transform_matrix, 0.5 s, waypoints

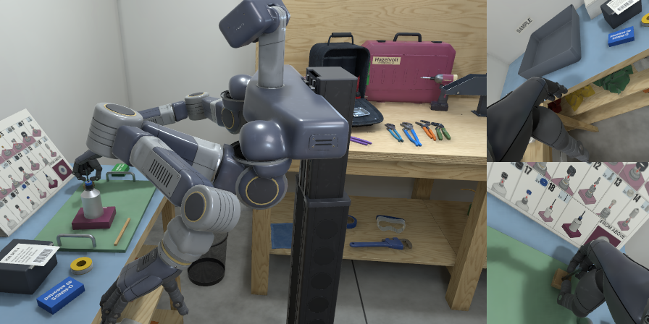R 625 -381 34, 3 10 -99, 98 -20 1, 6, tips 17 31 106, 18 61 107, 7 44 74, -10 40 66, -21 40 59. L 296 406 183, 0 0 -100, -100 0 0, 96, tips 15 12 123, 21 -106 124, 4 -106 125, -13 -107 122, -28 -104 102. Base. Camera 180 924 699, -8 -90 -42, -100 9 1
right matrix: 0.199 0.980 0.026 0.625 0.974 -0.201 0.103 -0.381 0.106 0.005 -0.994 0.034; gripper: 0.006; thumb: 0.017 0.031 0.106; index: 0.018 0.061 0.107; middle: 0.007 0.044 0.074; ring: -0.010 0.040 0.066; little: -0.021 0.040 0.059
left matrix: 0.000 -1.000 -0.002 0.296 -1.000 0.000 0.002 0.406 -0.002 0.002 -1.000 0.183; gripper: 0.096; thumb: 0.015 0.012 0.123; index: 0.021 -0.106 0.124; middle: 0.004 -0.106 0.125; ring: -0.013 -0.107 0.122; little: -0.028 -0.104 0.102
base: 0.000 0.000 0.000

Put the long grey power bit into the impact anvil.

right matrix: 0.200 0.979 0.027 0.625 0.974 -0.202 0.101 -0.382 0.105 0.006 -0.994 0.028; gripper: 0.005; thumb: 0.018 0.034 0.107; index: 0.018 0.059 0.108; middle: 0.006 0.044 0.074; little: -0.021 0.039 0.060
left matrix: 0.000 -1.000 -0.001 0.296 -1.000 0.000 0.001 0.406 -0.001 0.001 -1.000 0.183
